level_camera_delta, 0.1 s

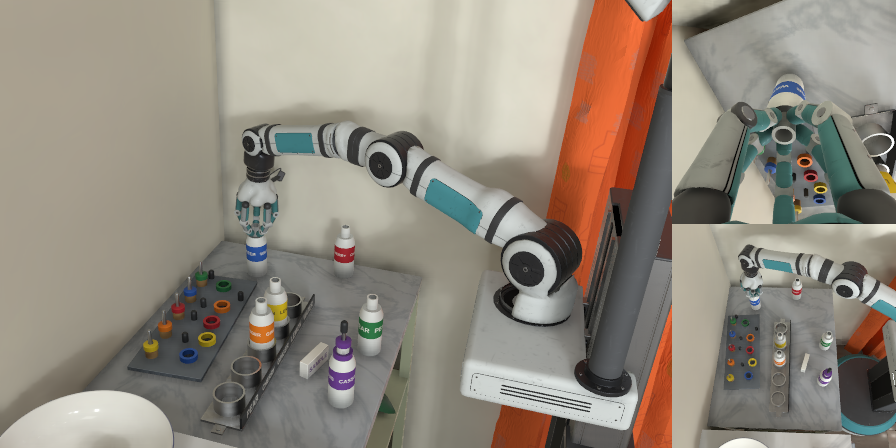R -180 856 1595, -7 100 5, 6 6 -100, 19, tips 0 -17 147, 18 -6 146, 10 15 147, -10 14 147, -16 -5 147. Base. Camera 995, 2 46 89, 100 -4 0

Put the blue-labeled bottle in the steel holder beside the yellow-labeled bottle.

R501477499500500500485t500514492i484506490m488482488r512483488l520506488 B500500500
